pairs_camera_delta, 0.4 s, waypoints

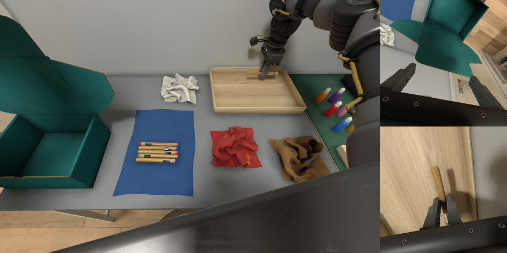R 333 -250 726, 0 54 84, 0 -84 54, 14. L -380 -192 192, -22 22 95, -96 14 -26, 110. Base. Head -14 55. Camera 513, 0 -57 -82

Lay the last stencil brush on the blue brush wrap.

R: position x=-42 y=+7 z=-55 rotation rx=-2.0 ry=+0.0 rz=+0.0 grip=-3 | L: position x=+0 y=+0 z=+0 | base forward=+0 left=+0 turn_left=+0.0
